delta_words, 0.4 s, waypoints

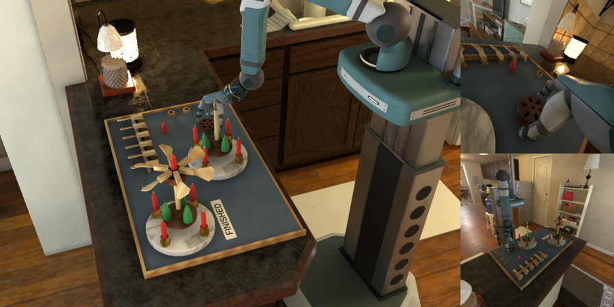R -88 1064 1411, -24 94 -24, -73 -1 68, 49, tips 15 3 124, 15 91 126, 6 44 74. Base. Camera 2008, -1 65 76, 100 1 0

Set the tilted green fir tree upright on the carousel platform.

R up 16 near 3 tipaway 0 close 5t500505500i500495500m500500499 B500500500
